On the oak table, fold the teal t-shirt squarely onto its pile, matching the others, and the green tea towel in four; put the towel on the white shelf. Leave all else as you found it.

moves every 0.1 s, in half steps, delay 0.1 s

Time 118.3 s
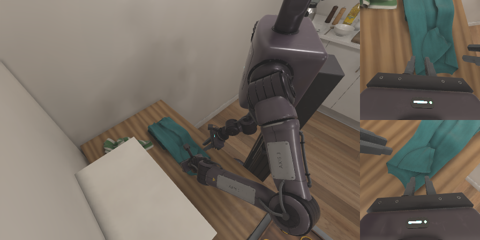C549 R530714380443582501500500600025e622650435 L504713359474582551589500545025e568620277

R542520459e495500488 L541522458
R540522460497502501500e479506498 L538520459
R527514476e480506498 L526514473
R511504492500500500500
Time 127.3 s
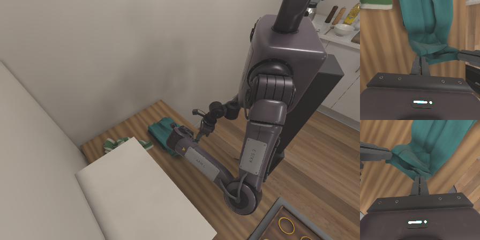C549 R520701389462592489517519597002e602656453 L497701371493596527589494544004e545634291

B517490500
R500500504498500499500 B529483500
B538476500
B545472500
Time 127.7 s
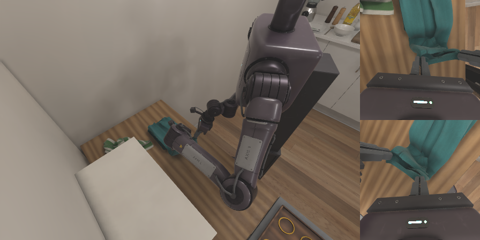C549 R516701394461592489517519597002e597656459 L493701376492596528589495544004e539634298

B548470500
B547471500
B544473500
B537478500
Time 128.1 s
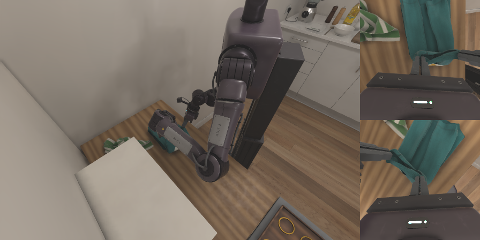C549 R498701414462592488517520597002e582656477 L475701397493596527589494544004e523634316

B527483500
B516490500
hold
hold
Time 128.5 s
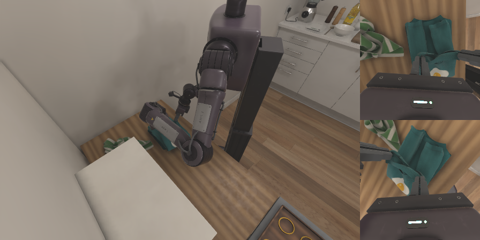C549 R488701425462592488517520597002e571656489 L465701408493596527589494544004e514634327

hold
hold
hold
L496500507
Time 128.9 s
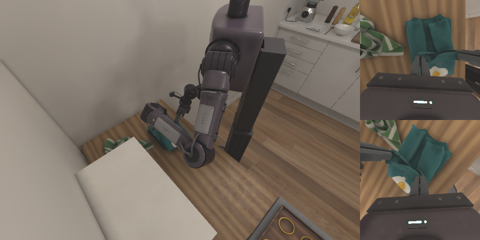C549 R489701424462592488517519597002e571656488 L467701406492596527589494544004e514634327

hold
hold
hold
hold
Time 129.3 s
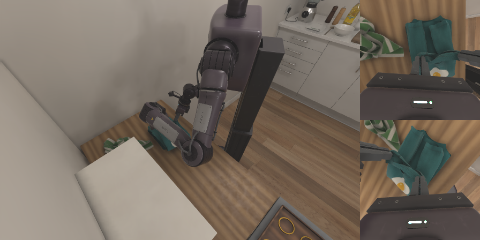C549 R488701425462592488517520597002e571656488 L465701407493596527589494544004e513634327

hold
Re494500506
Re479500530
R502498501e468498546
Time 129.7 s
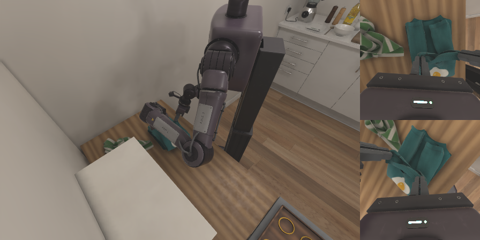C549 R489701424462592488517519597002e571656489 L466701407493596527589494544004e513634327

Re470494547
Re474492543
Re478492536
Re481492531
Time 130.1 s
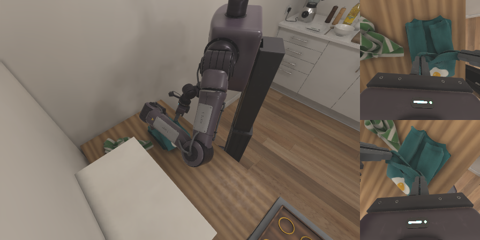C549 R488701425462592489517519597002e563654500 L466701407493596527589494544004e513634327

Re483492527
Re483494523
Re484494521
Re483492516
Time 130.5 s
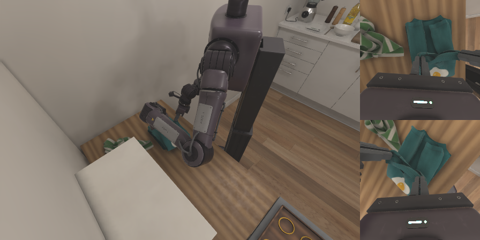C549 R489701424462592489517519597002e558652507 L466701407493596527589494544004e513634327

Re482492513
Re481494510
Re477494508
Re474492506
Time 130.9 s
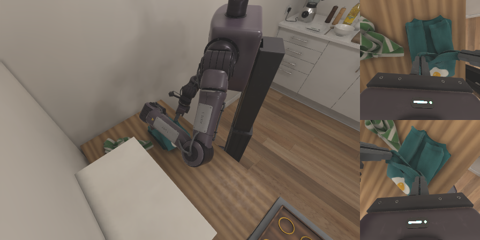C549 R489701424462592488517519597002e553650510 L466701407493596527589494544004e513634327

Re471492503
Re468492501
Re466490500
R499500506496502495500e487496500 L499500506497500496500
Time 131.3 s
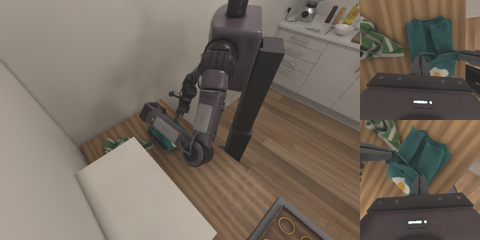C549 R489701424462592488517519597002e545648512 L466701407493596527589494544004e513634327

R493504512490502493500e517506498 L493504512490498493500e459512530
R491506516487502491500e533512497 L490504518487498491500e443510538
R490506518487504491500 L490504518488500489500e439504537
R489506517487504491500 L490504518490500490500e433488532
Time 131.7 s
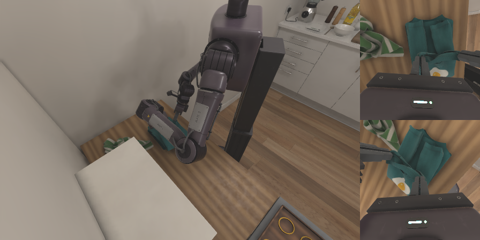C549 R487702426466593483519524595002e547648512 L464702409497598522589493545004e506636333

R490506515487504491500 L491504516490498490500e425472525
R492506514487504491500 L492504511488498489500e423464524
R492506514486502492500 L493506510488498489500e427464529
R491506516486502492500 L493506512490498490500e435466533
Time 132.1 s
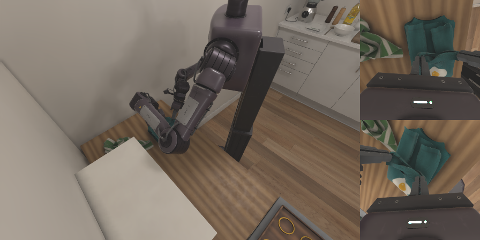C549 R484703430472593475524532592002e552650511 L462703412505599513588489547004e491631338

R491506516489504492500 L492506514490498490500e442468537
R492506514489504492500 L493504512490500490500e448470542
R492506511486504492500 L493504510490500490500e452470542
R493508512486502492500 L494504511490500490500e455472546
